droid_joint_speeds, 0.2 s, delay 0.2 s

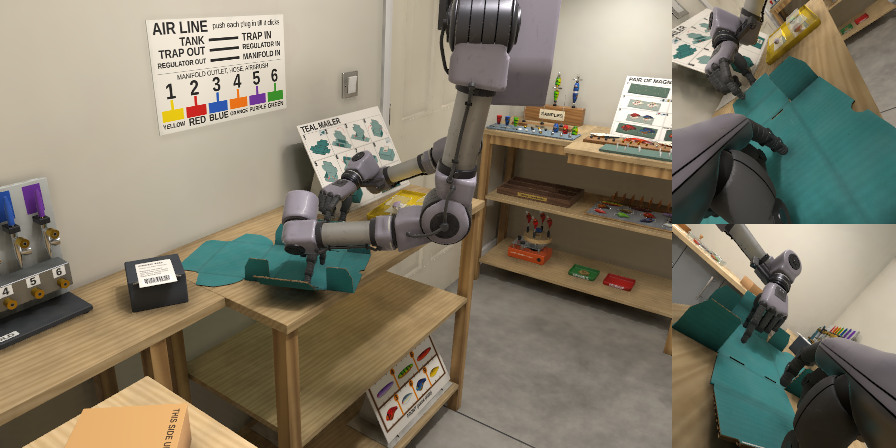R joints -3 21 65 -86 68 67, 402 -215 33, 21 40 -89, 30 84 45, 41, tips 15 8 117, 24 84 119, 5 43 74, -11 40 66, -27 38 59. L joints 1 -5 80 -146 78 82, 387 31 15, 10 -2 -100, -1 100 -2, 65, tips 15 8 124, 25 -100 126, 5 -44 75, -11 -40 66, -27 -38 59. Torso joints 777. Base. Camera 50 1217 638, 21 -90 -38, -97 -23 0

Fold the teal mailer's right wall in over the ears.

[-0.11, 0.04, 0.36, -0.01, -0.09, 0.25, 0.58, 0.000, 0.000, 0.000, 0.000, 0.000, 0.000, 0.000, 0.000, 0.000, 0.000, 0.000, 0.000, 0.000, 0.000, 0.000, 0.00, 0.00, 0.00, 0.00, 0.00, 0.00, 0.34, -0.005, -0.003, 0.003, 0.000, 0.000, 0.000, 0.000, 0.000, 0.000, 0.000, 0.000, 0.000, 0.000, 0.000, 0.000, 0.000, 0.000, 0.000, 0.00]
